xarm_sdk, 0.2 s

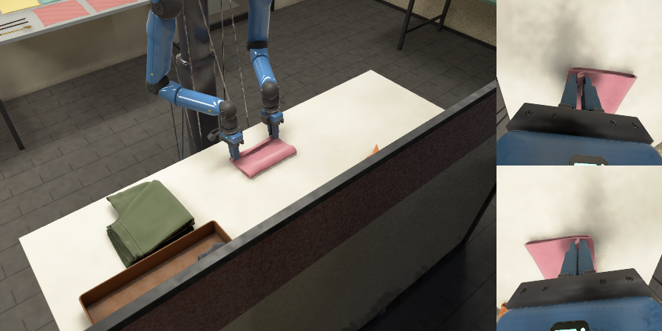R 312 -118 35, 17 0 -99, -99 0 -17, 6. L 311 103 34, 16 0 -99, 99 0 16, 14. Base. Camera 1376 -902 1246, -56 45 -69, 63 78 0
right.set_servo_cartesian([312.5, -118.0, 35.2, -170.4, 0.0, -90.2])
right.set_gripper_position(56)
left.set_servo_cartesian([310.7, 103.3, 34.4, 170.7, -0.1, 90.2])
left.set_gripper_position(129)
base.move(0.0, 0.0, 0.0)

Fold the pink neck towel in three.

right.set_servo_cartesian([304.1, -117.5, 40.0, -171.1, 0.0, -89.7])
right.set_gripper_position(363)
left.set_servo_cartesian([303.8, 102.5, 39.2, 171.1, -0.4, 89.7])
left.set_gripper_position(364)
base.move(0.1, 0.0, 0.0)
